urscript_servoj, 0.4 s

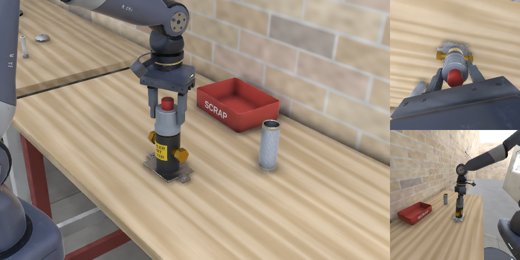R joints 16 26 90 1 64 154, 469 -111 992, 1 1 -100, -18 98 1, 56. Torso joints 490. Base. Camera -315 -719 1509, 72 49 -49, 57 -82 2
servoj([0.2706, 0.4492, 1.5627, 0.0100, 1.1235, 2.6831])
rq_move(124)
set_torso([0.490])
set_base([0.000, 0.000, 0.0000])

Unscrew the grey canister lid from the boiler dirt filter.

servoj([0.2675, 0.4459, 1.5644, 0.0058, 1.1193, 1.7161])
rq_move(147)
